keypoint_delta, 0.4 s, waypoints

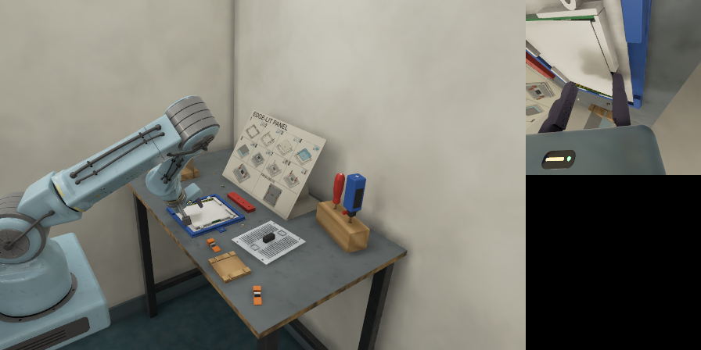R -224 655 1054, 22 88 42, -73 44 -52, 50. Base. Camera 1481, 2 43 90, 100 -4 0

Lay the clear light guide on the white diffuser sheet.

R500496500497506497495502495 B500500500
